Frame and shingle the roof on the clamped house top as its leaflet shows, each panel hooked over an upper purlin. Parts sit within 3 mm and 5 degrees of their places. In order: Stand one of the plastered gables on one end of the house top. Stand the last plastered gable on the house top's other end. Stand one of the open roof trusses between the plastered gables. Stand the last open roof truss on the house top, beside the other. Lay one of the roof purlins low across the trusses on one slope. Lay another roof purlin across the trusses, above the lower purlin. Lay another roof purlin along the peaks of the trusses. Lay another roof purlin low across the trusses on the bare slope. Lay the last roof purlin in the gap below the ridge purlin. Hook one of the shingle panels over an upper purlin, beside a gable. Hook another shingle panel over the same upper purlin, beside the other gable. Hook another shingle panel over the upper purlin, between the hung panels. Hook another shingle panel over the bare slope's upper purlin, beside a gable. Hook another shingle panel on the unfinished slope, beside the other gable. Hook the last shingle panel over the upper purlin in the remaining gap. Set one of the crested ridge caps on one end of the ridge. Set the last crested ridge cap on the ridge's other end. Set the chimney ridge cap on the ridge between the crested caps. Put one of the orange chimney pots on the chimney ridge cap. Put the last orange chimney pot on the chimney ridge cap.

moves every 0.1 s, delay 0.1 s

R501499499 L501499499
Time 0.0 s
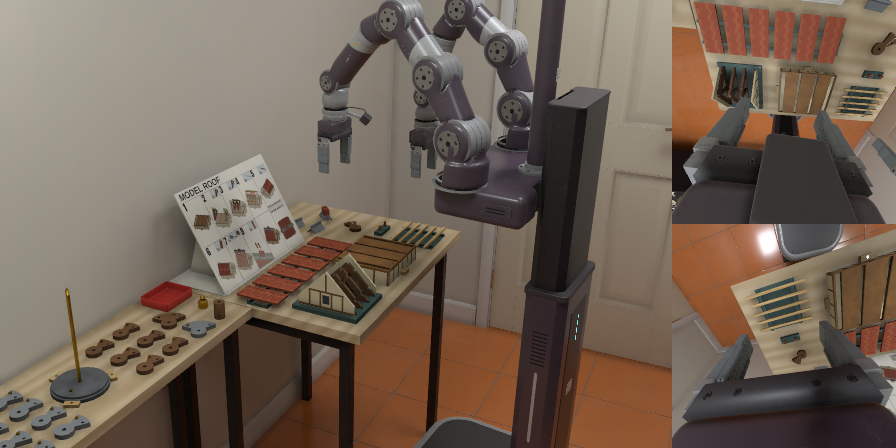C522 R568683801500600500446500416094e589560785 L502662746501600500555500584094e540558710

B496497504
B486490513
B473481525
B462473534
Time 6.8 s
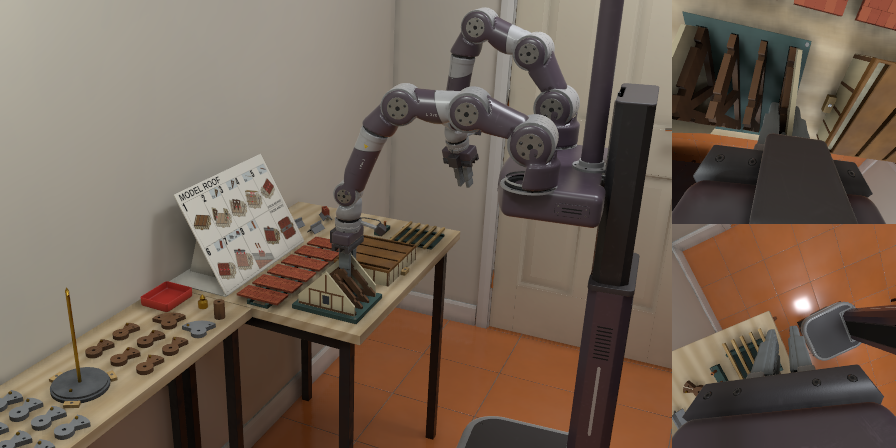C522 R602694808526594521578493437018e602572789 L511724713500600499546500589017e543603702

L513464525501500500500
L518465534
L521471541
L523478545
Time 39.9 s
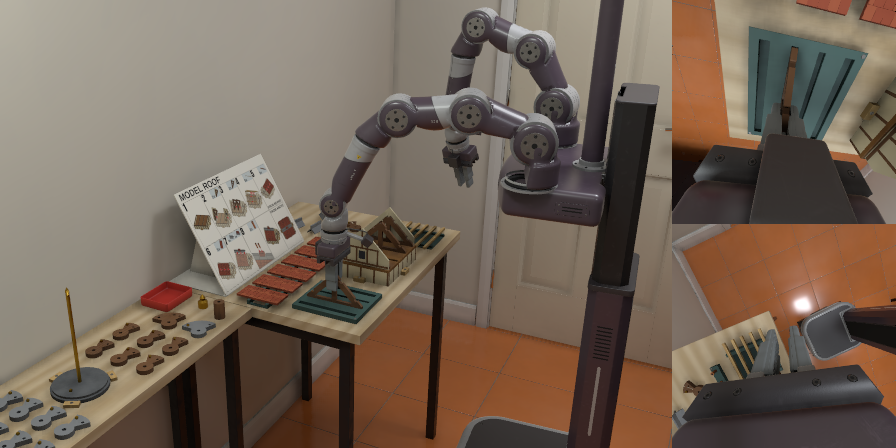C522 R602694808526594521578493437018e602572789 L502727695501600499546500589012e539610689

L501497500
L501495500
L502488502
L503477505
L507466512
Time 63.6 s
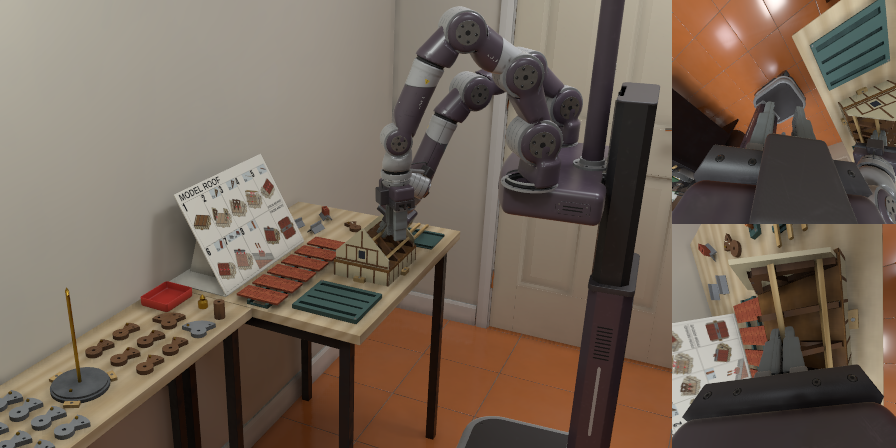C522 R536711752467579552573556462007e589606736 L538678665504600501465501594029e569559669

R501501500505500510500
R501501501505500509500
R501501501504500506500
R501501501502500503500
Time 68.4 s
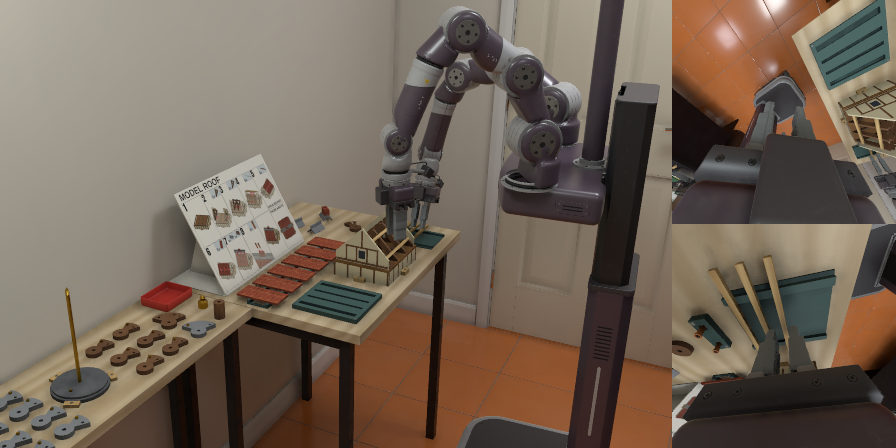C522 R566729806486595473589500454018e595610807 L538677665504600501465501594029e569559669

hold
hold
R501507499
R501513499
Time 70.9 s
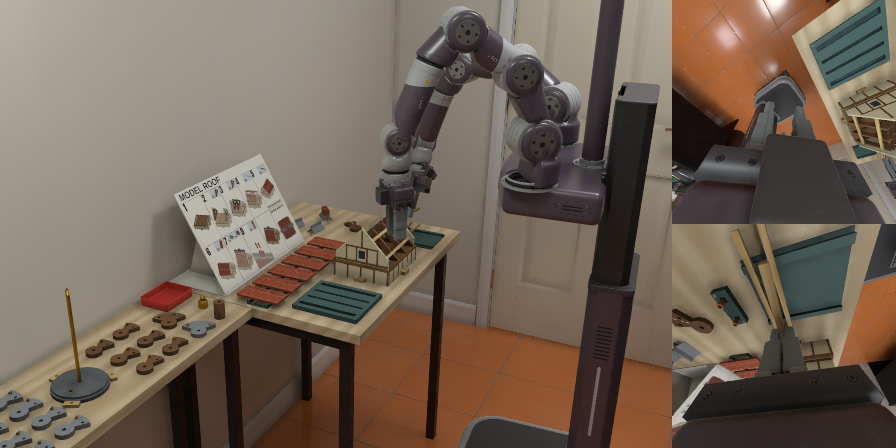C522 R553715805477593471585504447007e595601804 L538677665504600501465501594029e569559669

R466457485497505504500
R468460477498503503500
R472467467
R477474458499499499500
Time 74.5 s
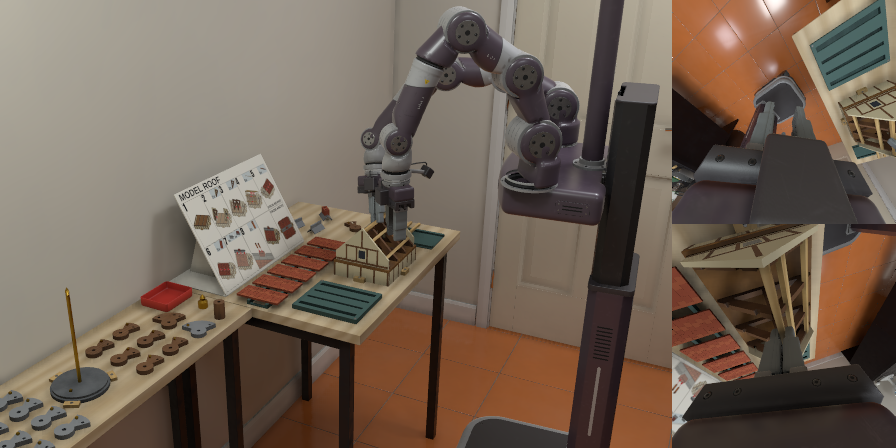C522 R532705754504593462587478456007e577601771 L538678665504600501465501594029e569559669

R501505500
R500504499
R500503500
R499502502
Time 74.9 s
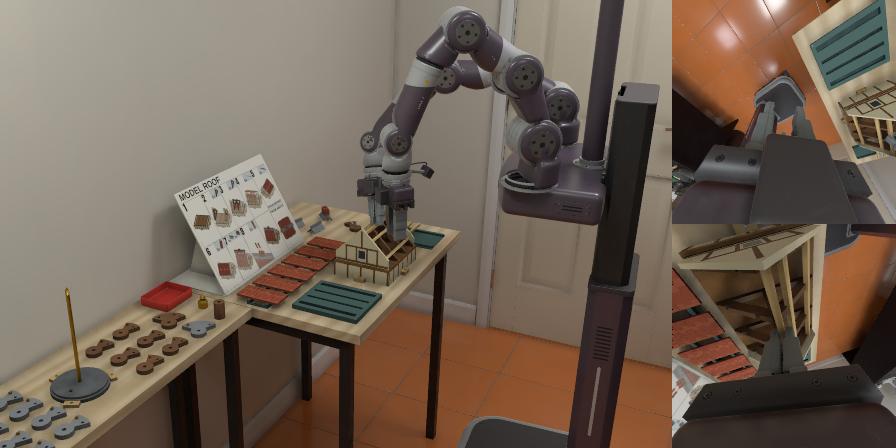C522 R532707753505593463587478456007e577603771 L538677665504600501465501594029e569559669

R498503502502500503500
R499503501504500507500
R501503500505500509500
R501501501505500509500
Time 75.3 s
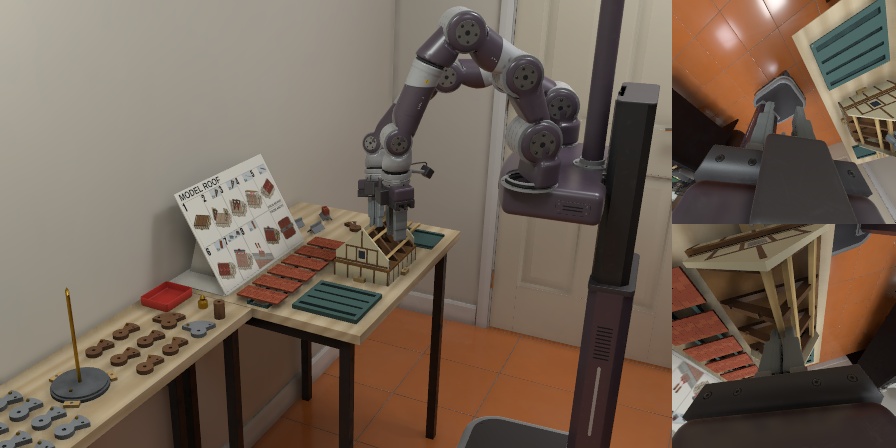C522 R531708753497594467588487455007e578600769 L538678665504600501465501594029e569559669

R502502501504500507500
R503502501502500504500
R503502500501500502500
R502502500e497499500 Le501500500
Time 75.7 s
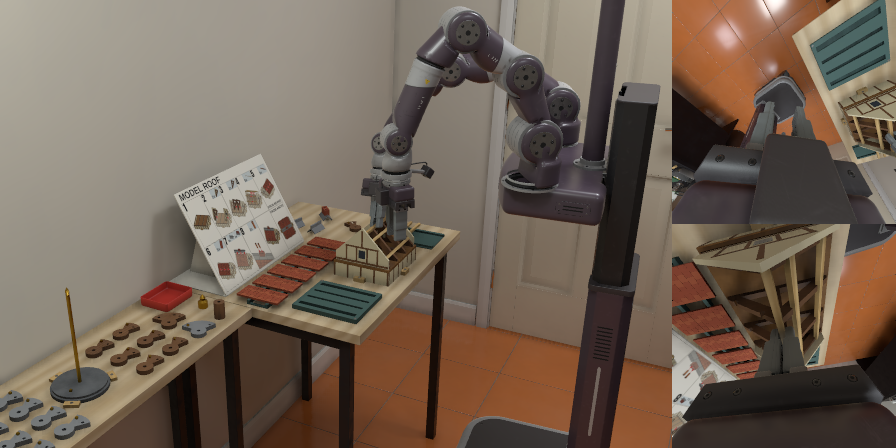C522 R531708754490595471589496455007e579597768 L538678665504600501465501594029e569559669

hold
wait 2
R501499501500500500500
hold
hold
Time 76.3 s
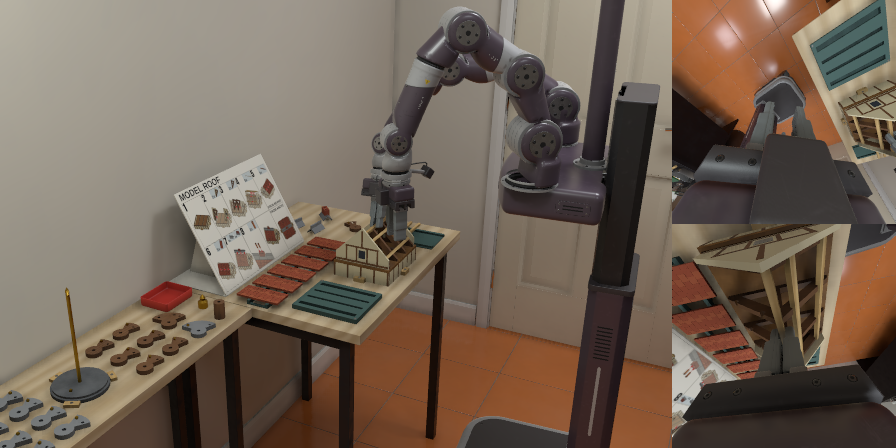C522 R531708754490595471589496455007e579597768 L538678665504600501465501594029e570559669

hold
R501499500500500500511
hold
hold
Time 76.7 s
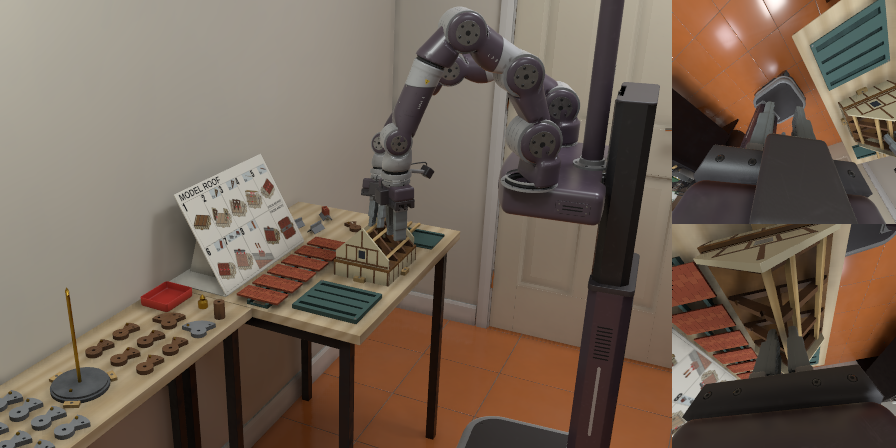C522 R531708754490595471589496455018e578597768 L538678665504600501465501594029e570559669

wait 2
R502499500
R504493500
R507480500
R511466500
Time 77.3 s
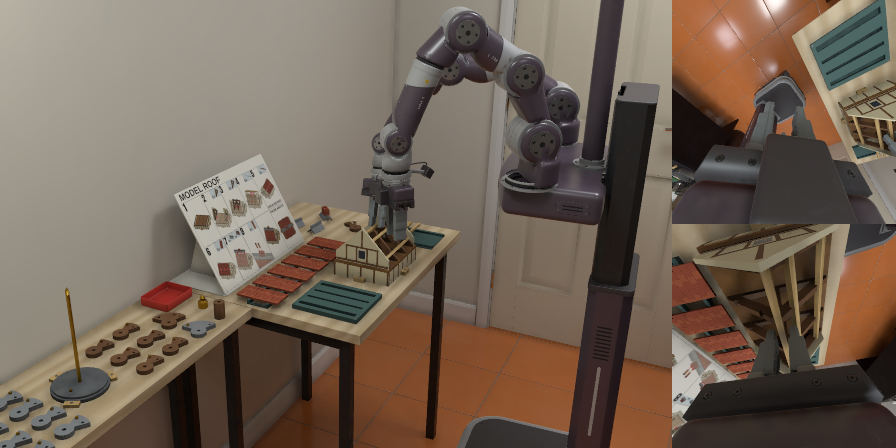C522 R532706754490595471589496455018e580593768 L538678665504600501465501594029e570559669

R518457499
R523457498
R522465498
R516476499
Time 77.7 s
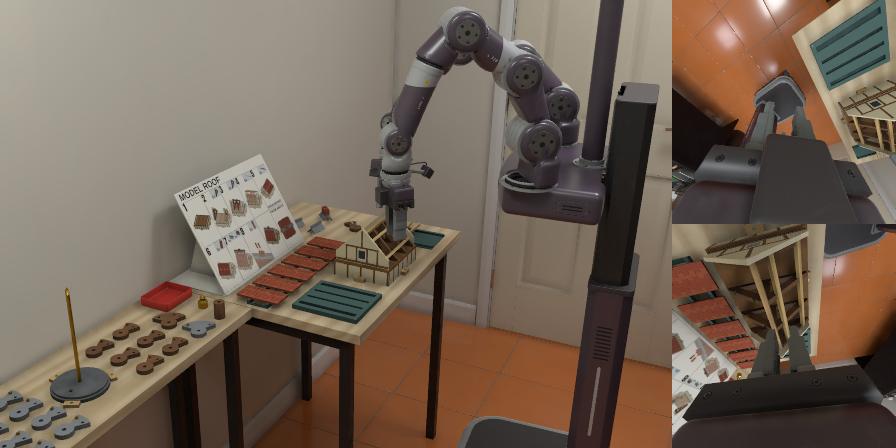C522 R539690753489595471589496454018e588578767 L538678665504600501465501594029e570559669

R508488500
hold
hold
hold
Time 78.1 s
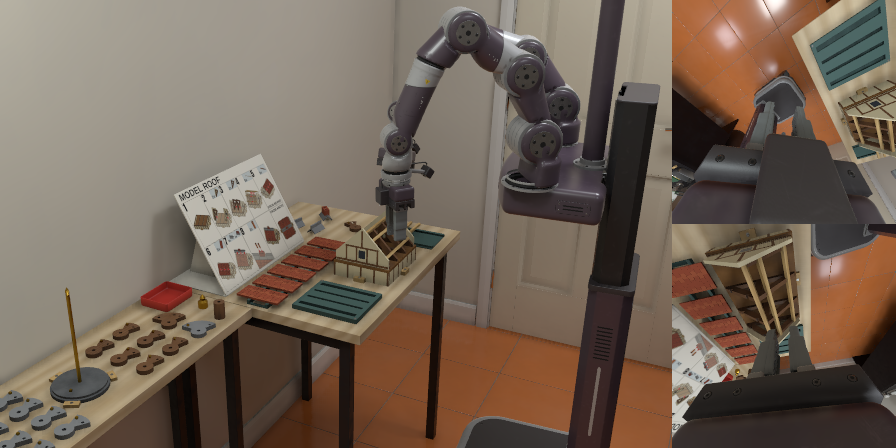C522 R542685753490595471589496455018e590575767 L538678665504600501465501594029e570559669

hold
hold
R502499501
hold
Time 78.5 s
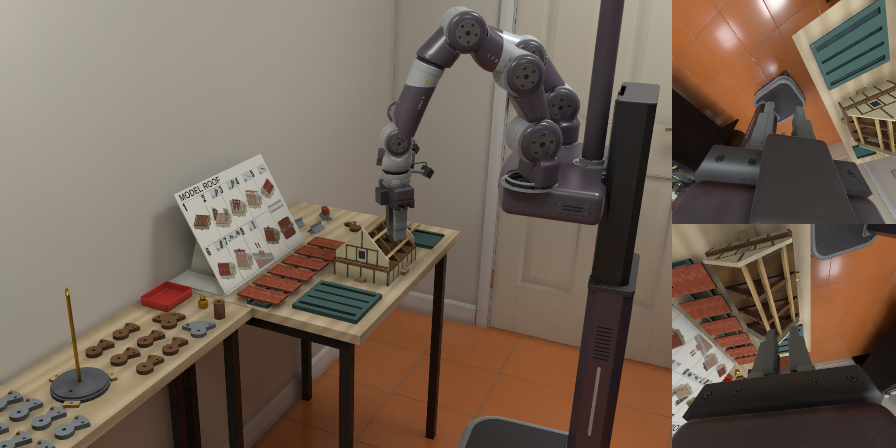C522 R542685753490595471589496455018e590575767 L538678665504600501465501594029e570559669

hold
hold
B503500505
B508500515
B514501527
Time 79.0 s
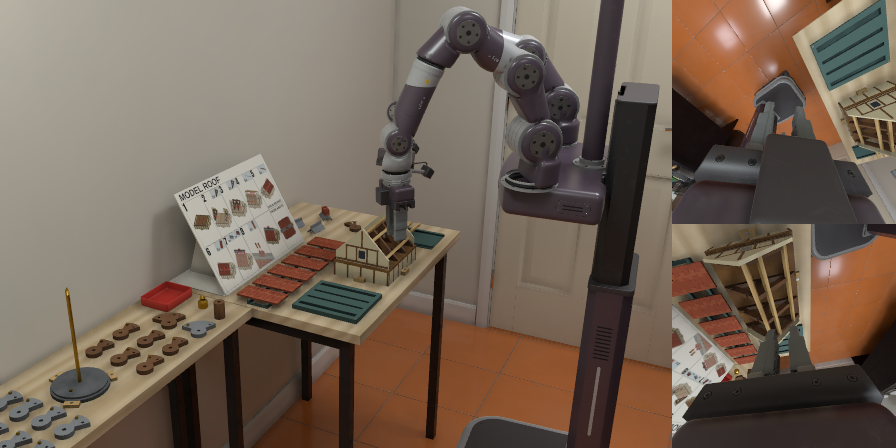C522 R540685751490595471590496456018e588575767 L538677663504600501464501593029e569559668

B520502539
R499500501500500499500 B527502551
B532502561
B536503569
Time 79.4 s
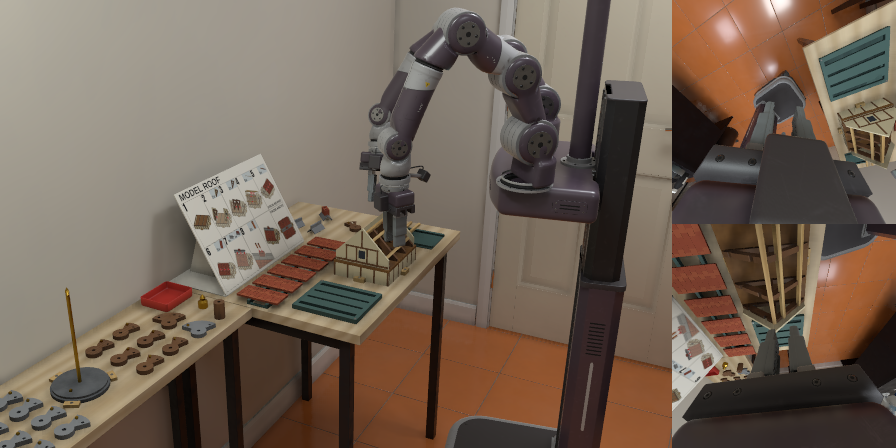C522 R526685740495595470595495469018e571575761 L536677652504600501451501587029e566559661

R501499500 B539504575
B540504578
B541505579
B541505579
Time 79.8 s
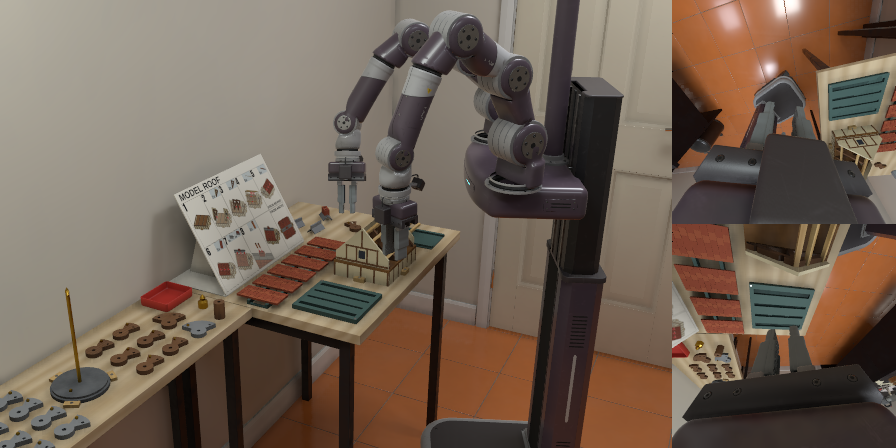C522 R506685716502595470599495491018e546575747 L536678633504600502433501574029e563559648

B540504577
B537503571
B534503565
B529503557
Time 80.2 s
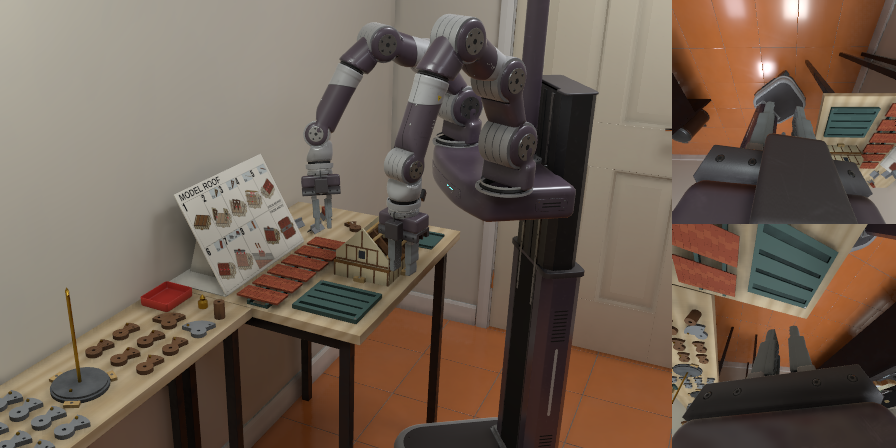C522 R493685691509595471599495512018e525575729 L539678615503600503419501559029e564559636

B524502547
B518501535
B512501522
hold
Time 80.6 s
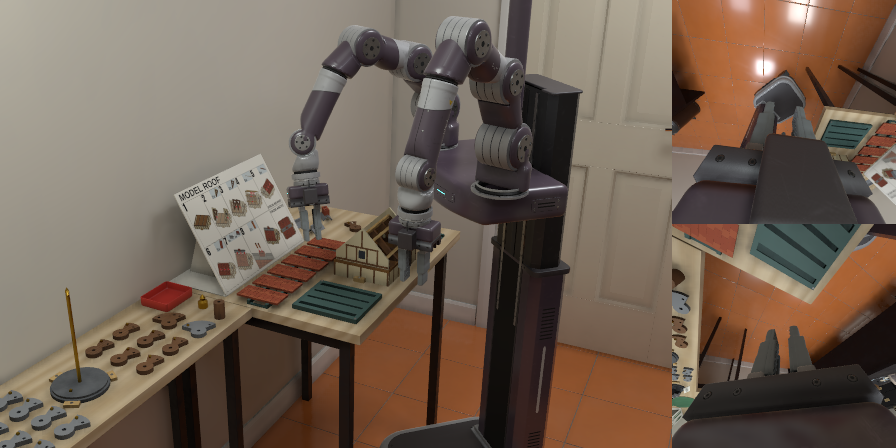C522 R489685676512595472597495523018e517575718 L543678606503600504413501549029e565559630

hold
L501499502
hold
hold
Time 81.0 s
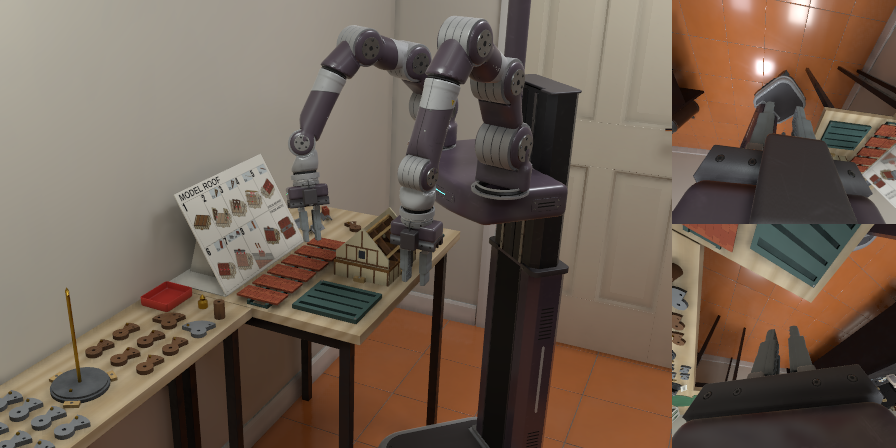C522 R489685676512595472597495523018e516575718 L543677607503600503413501549029e565559630

hold
R504500512501507497500
R509500524501514494500
R514500537502522490500
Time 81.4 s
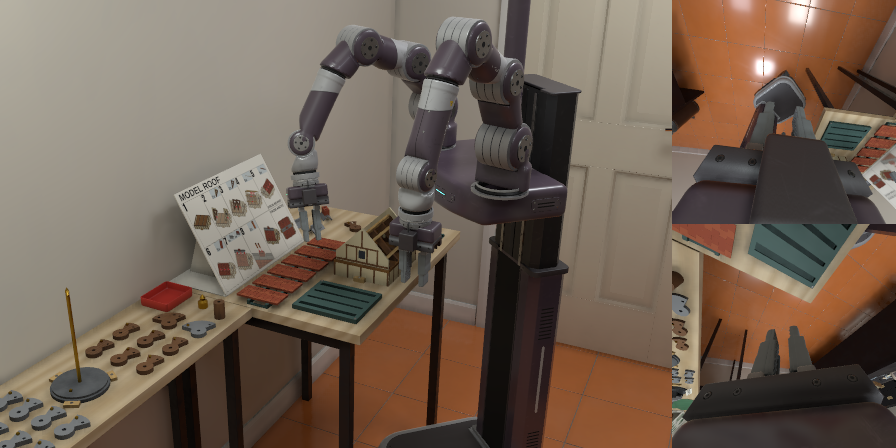C522 R490685680513595472599491513018e516574720 L543678606503600504413501549029e564559630

R517501545503527488500
R517501549503529487500
R517502549503529486500
R518503549504530486500
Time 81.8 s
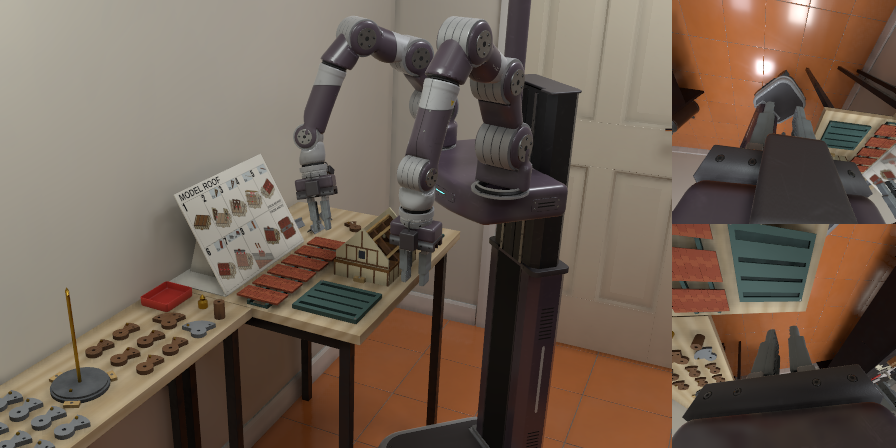C522 R497686699518593469593474473018e515570731 L543678607503600504413501549029e564559630

R518503549504530486500
R518502549504530486500
R518503549503530486500
R519504548503530487500
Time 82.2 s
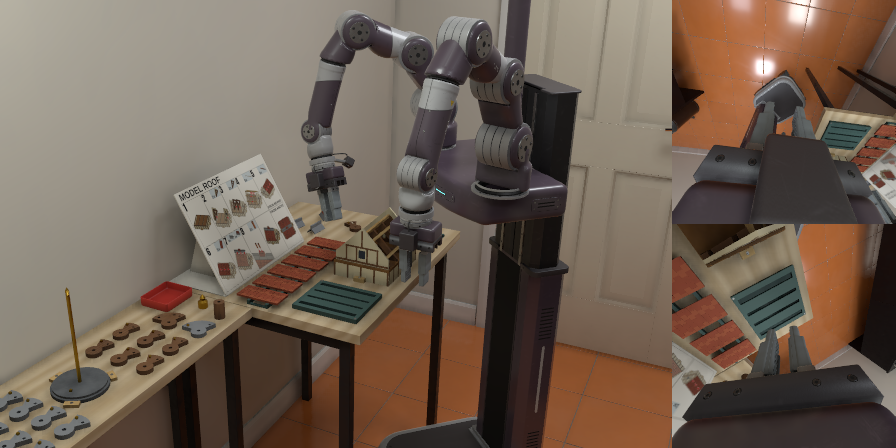C522 R504687719521591464566460436018e514569745 L543678607503600504413501549029e564559630

R519504548504530487500
R519504547504530487500
R519505546503530487500
R519506545503530488500
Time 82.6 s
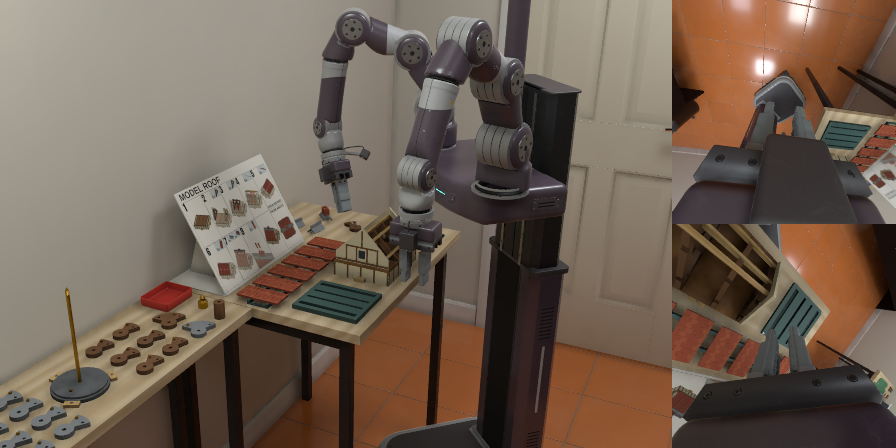C522 R511689738520589458524454414018e514570762 L543678607503600504413501549029e564559630

R519507544503531488500
R520508544503531489500
R521508544503531489500
R522510544502531489500
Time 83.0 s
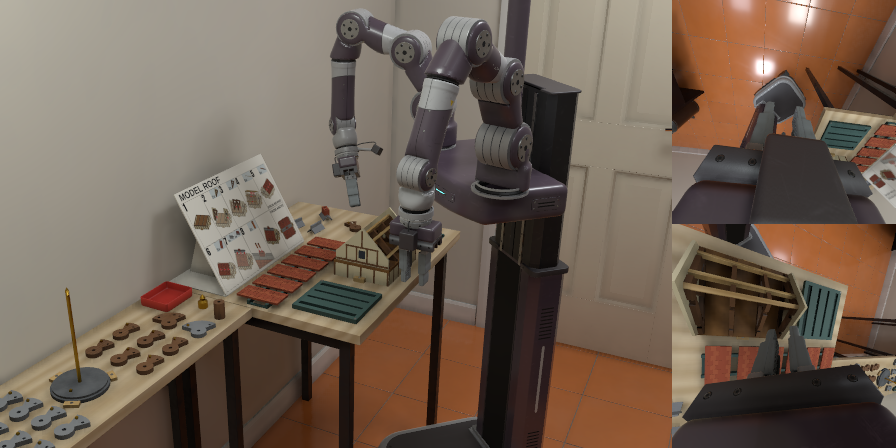C522 R519692756514587453477457413018e518572781 L543678607503600504413501549029e564559630

R522511543502531489500
R523513541503531489500
R525515540503531489500
R526517539502531490500
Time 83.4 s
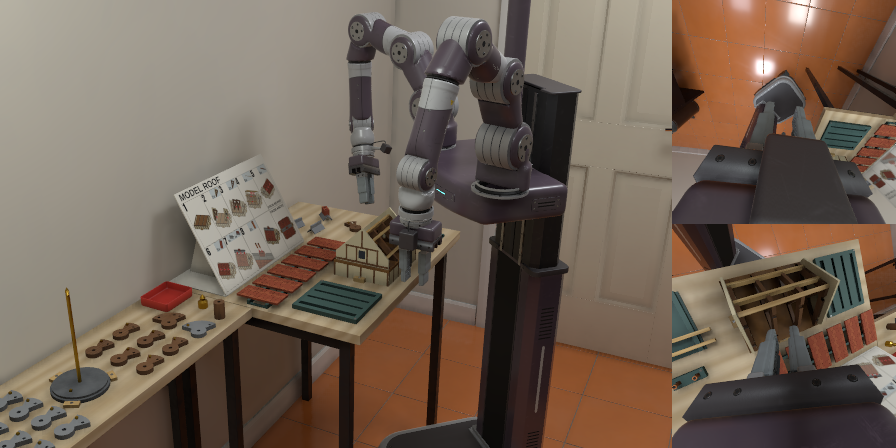C522 R528697774505587450435465432018e528578801 L543678607503600503413501549029e564559630

R528518538502531490500
R529521537502531490500
R529522535502531490500
R530524533502532490500
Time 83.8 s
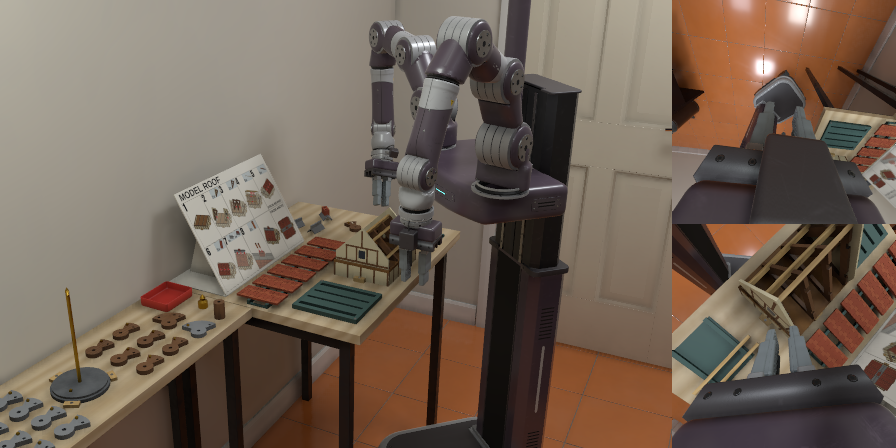C522 R539705789495587451408477469018e543586816 L543677607503600503413501549029e564559630

R531525532502532490500
R531527531502532490500
R531528529502531490500
R530529527501529490500
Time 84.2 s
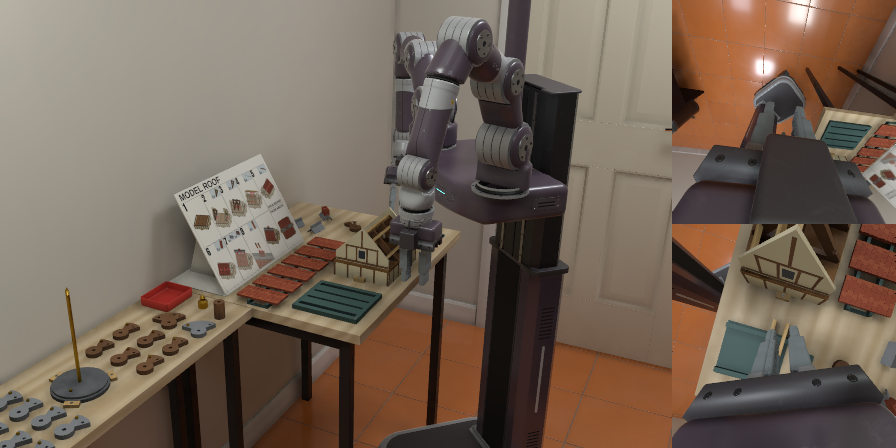C522 R551716801485589457401490513018e561595825 L543677607503600503413501549029e564559630

R527529524501527491500
R521524519501522493500
R515517513501515495500
R508509506501507497500
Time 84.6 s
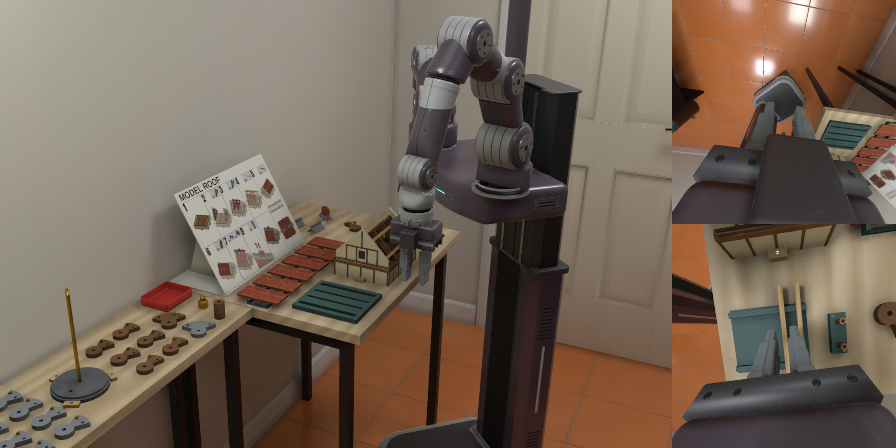C522 R560726810481591462410500543018e571604828 L543677607503600503413501549029e564559630

hold
R500500500
R500500500501500500500
hold
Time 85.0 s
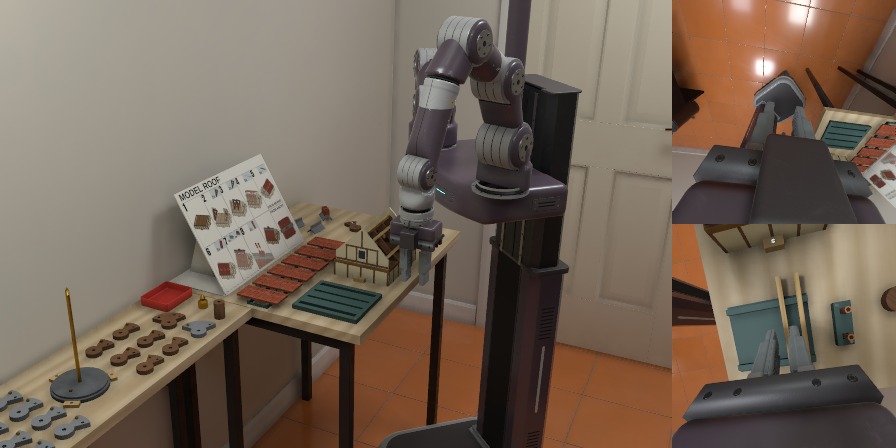C522 R560727810482591463411500545018e572605829 L543677607503600503413501549029e564559630

R500499500
R500501500
R498510499
R497518498
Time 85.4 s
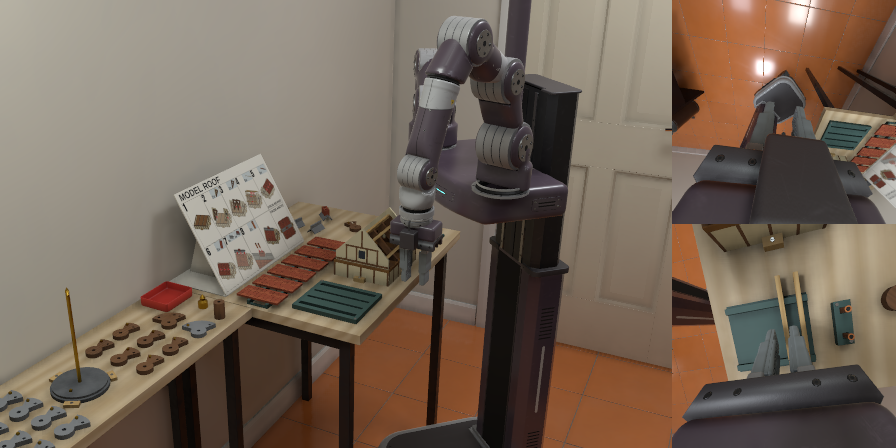C522 R560729810482591464411500545018e572607829 L543677607503600503413501549029e564559630

R497518498
R499512500
R500507500
R501505499
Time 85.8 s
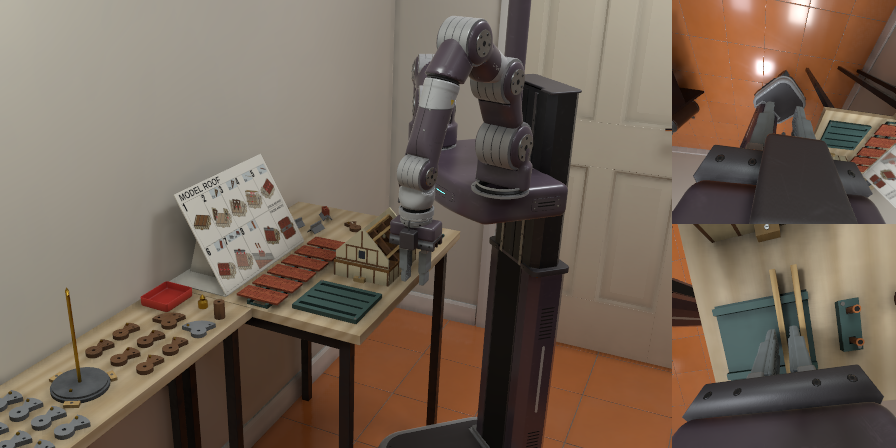C522 R559735810482591463411500545018e571613830 L543677607503600503413501549029e564559630

R500503499
R500501500
hold
hold
hold
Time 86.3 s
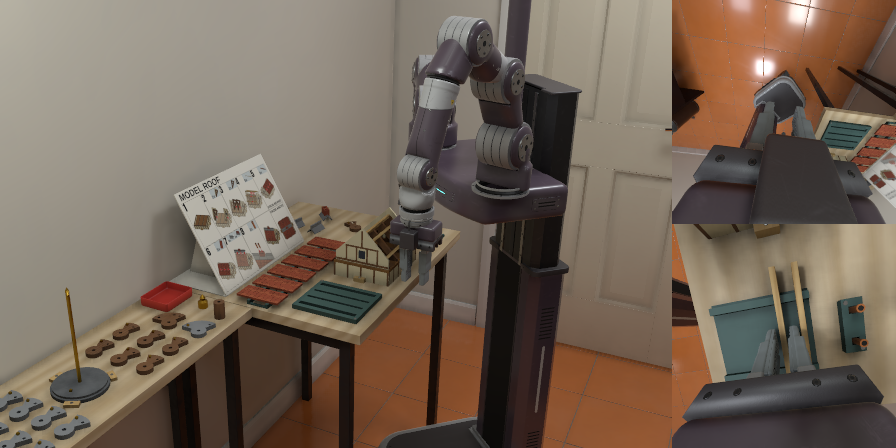C522 R559736810482591464411500545018e571614830 L543677607503600503413501549029e564559630

hold
R500500498
hold
hold
R500499499
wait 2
R500499500500501500482
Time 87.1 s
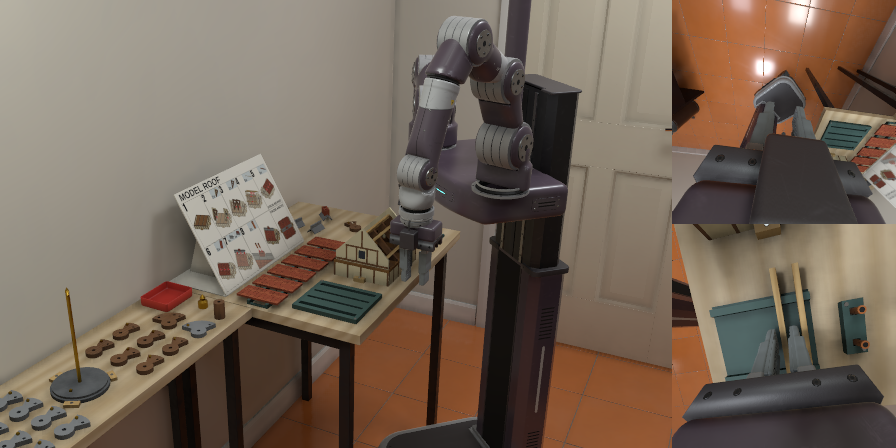C522 R559736809482591464411500545018e571614829 L543677607503600503413501549029e564559630

hold
hold
hold
R500498499
R499495499
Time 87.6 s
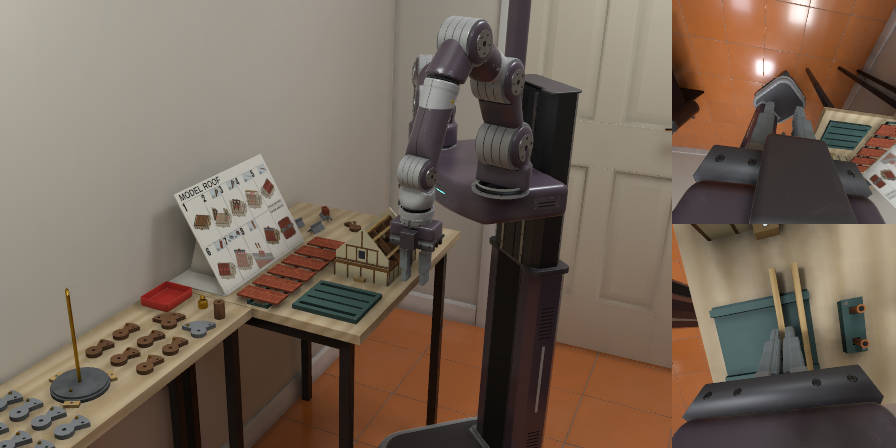C522 R559736809481591464411500546007e571614829 L543677607503600503413501549029e564559630

R495487500
R488476501499501500500
R477467500497503499500
R466463500494505498500
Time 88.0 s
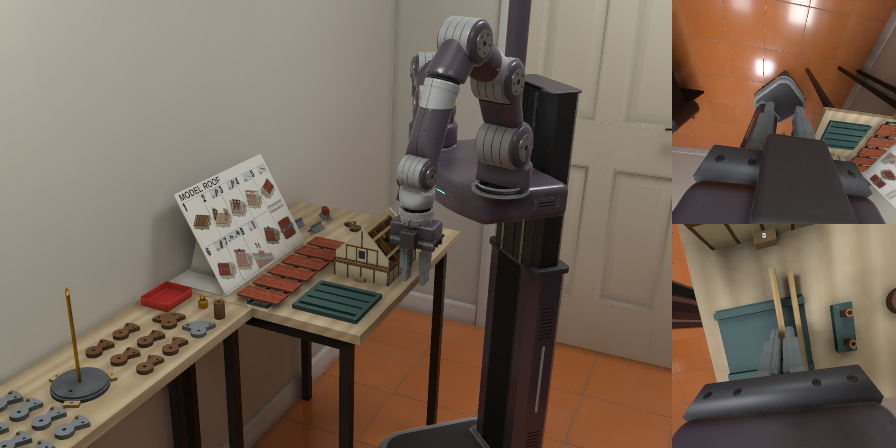C522 R556729810482591464412501547007e566605828 L543677607503600503413501549029e564559630

R459464496493506497500
R455467491493505496500
R454473482492504494500
R456480473492502492500
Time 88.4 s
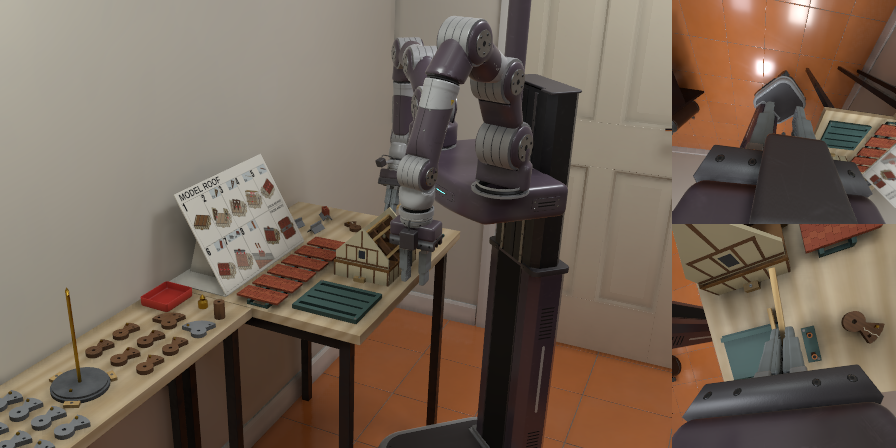C522 R539715808485589457415511552007e548594824 L543677607503600503413501549029e564559630

R460487465492500490500
R464494458493498488500
R468499454493497487500
R471502451494496487500
